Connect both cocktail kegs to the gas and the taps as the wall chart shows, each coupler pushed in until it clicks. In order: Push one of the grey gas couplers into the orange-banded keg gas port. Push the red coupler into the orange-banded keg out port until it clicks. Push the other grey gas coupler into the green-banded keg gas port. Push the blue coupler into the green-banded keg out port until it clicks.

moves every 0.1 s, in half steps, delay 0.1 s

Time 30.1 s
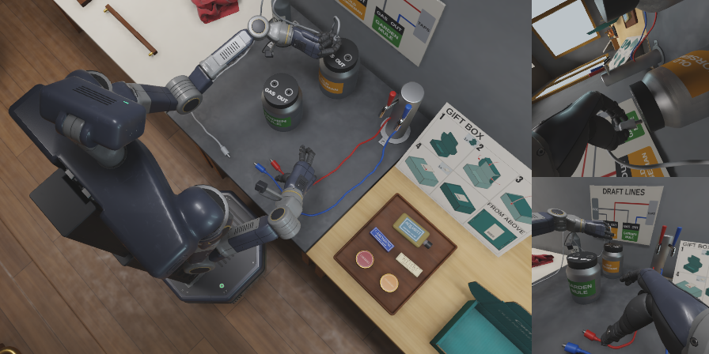C573 R491840362475579556569474567096t515488623i523606624m506606625r490540567l479539560e422845295 L525827456585527545452504588011t515467624i524441626m507441625r490457556l478458551e409828415

L498498501490500498500
L498500501490500498500
L498502501490500498500
L497506499t503482494i497516493
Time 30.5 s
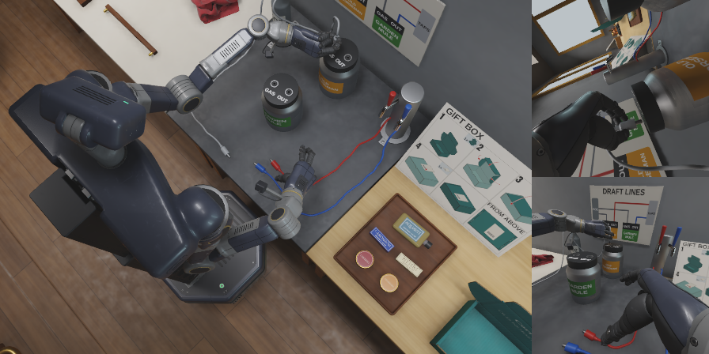C573 R491840362475579556569474567096t515488623i523606624m506606625r490540567l479539560e422845295 L525827457585529544452510587011t515467624i524441626m507441625r490457556l478458551e410827415

L497512499497500499500
L497518499496500497500
L497522499494500496500t503480493i497516493
L497532504486500494500t505477492i497517493m499508497
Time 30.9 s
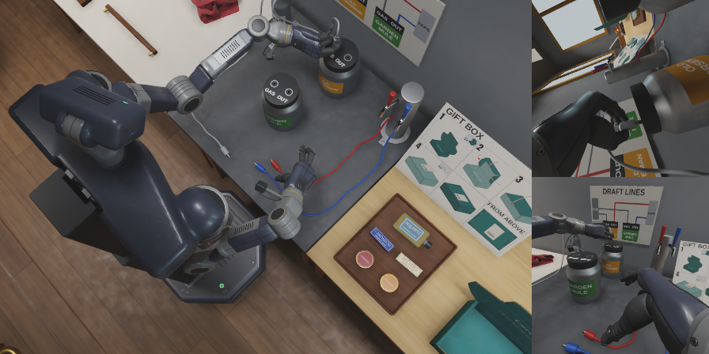C573 R491840362475579556569474567096t515488623i523606624m506606625r490540567l479539560e422845295 L525828457586529543452514587011t514468624i524442626m507441625r490457556l478458551e410828414

L497540508479500493500t507475491i496518492m499510496
L496550511476500492500t507473489i497515494m499514493
L497556512476500492500
L499558512478500495500
